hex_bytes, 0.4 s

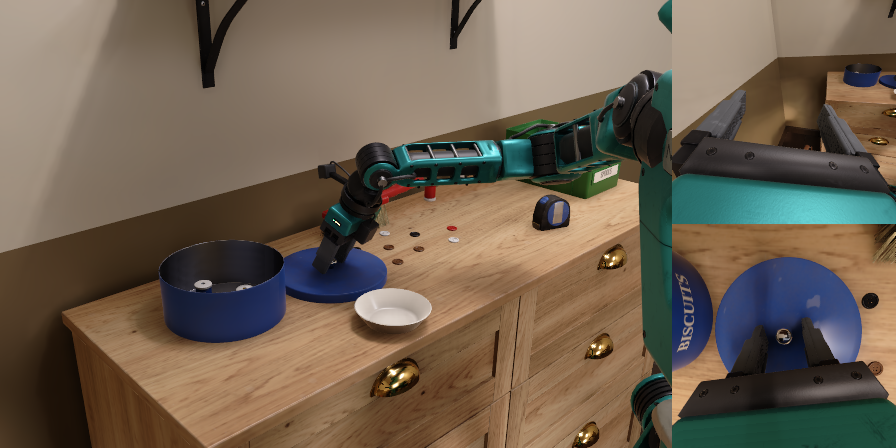R -15 522 1129, -37 89 26, 58 0 82, 46. L 119 282 259, -85 7 52, 52 28 81, 94. Camera 557, 0 37 93, 100 1 0

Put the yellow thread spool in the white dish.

8E77F464680080080082D800800800800800800000
